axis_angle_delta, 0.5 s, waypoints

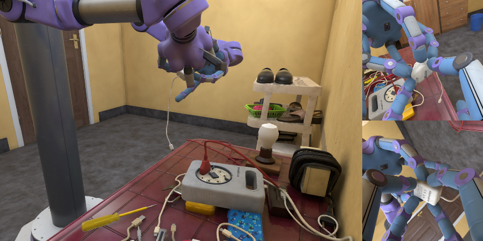R 575 36 846, -28 83 -49, -91 -39 -14, 39, tips 0 -27 175, 30 -6 176, -5 31 177, -22 0 173. L 575 61 837, -28 -94 -19, -85 15 51, 29, tips 0 24 178, 118 0 176, 0 -25 178, -119 0 175. Camera 831 -609 893, -37 88 -29, 92 39 1

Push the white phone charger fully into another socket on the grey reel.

right position: 0.0 0.0 0.0; gripper: 6.0; thumb: 0.0 -1.4 0.4; index: 1.1 0.4 0.2; middle: 0.4 1.0 0.2; ring: -1.8 0.0 0.5
left position: 0.0 0.0 0.0; gripper: 1.4; thumb: 0.0 -2.7 -1.7; index: -0.1 0.0 0.0; middle: 0.0 3.9 -2.7; ring: 0.3 0.0 0.1
